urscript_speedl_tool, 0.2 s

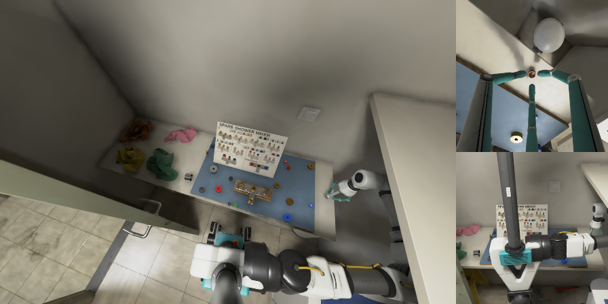R 618 942 242, 0 100 0, -17 0 -99, 30, tips 0 -21 199, 18 11 199, -18 11 199. Base. Camera 1832, -1 86 51, 100 1 0

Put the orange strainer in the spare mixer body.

speedl(in_tool([0.002, 0.000, 0.063, 0.00, 0.00, 0.00]), a=5)
rq_move(216)
set_thumb([0.000, 0.008, 0.002])
set_index([-0.011, -0.006, 0.000])
set_middle([0.012, -0.006, 0.000])
set_base([0.000, 0.000, 0.00])
